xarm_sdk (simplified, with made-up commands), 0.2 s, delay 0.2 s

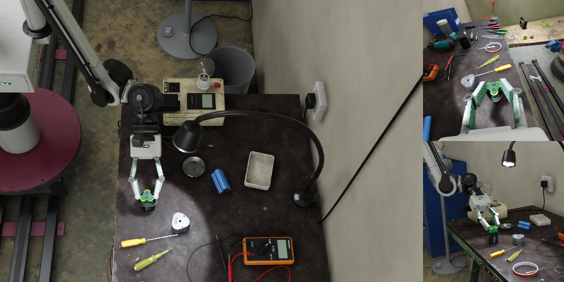R 501 527 77, 83 1 -55, 1 -100 -1, 32. Base. Camera 1056 590 1345, -49 8 -87, 4 100 7
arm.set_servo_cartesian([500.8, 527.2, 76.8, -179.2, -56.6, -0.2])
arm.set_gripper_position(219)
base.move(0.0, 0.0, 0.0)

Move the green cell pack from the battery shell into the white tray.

arm.set_servo_cartesian([500.8, 527.1, 83.2, -179.1, -57.0, -0.3])
arm.set_gripper_position(142)
